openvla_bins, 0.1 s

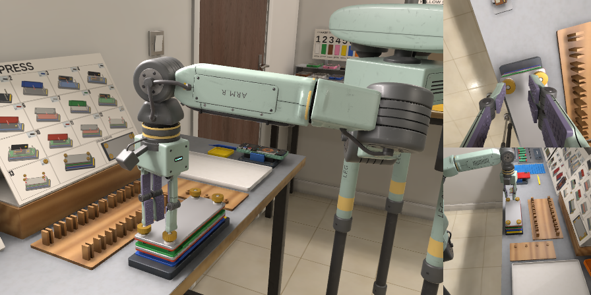R -106 124 750, -4 95 30, -75 -23 62, 35. Base. Camera 1306, 3 -95 -31

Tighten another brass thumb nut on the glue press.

130 128 127 130 88 116 74 128 128 128
